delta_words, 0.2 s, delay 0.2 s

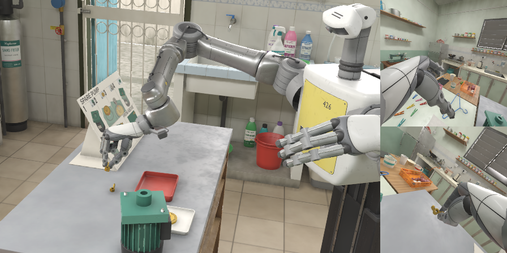R -209 641 1245, -33 94 -11, -91 -35 -20, 0, tips 17 41 134, 18 56 135, 7 49 68, -11 46 60. L 220 328 733, -67 62 40, 69 32 65, 104, tips 9 10 133, 25 -112 135, 7 -113 135, -11 -113 131. Base. Camera 818, 2 38 93, 100 -6 0

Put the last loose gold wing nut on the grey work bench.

R left 37 down 57 away 73 tipnear 4 cw 15 tipright 3t500513496i502486494m500500500r500499500 L away 1 B500500500
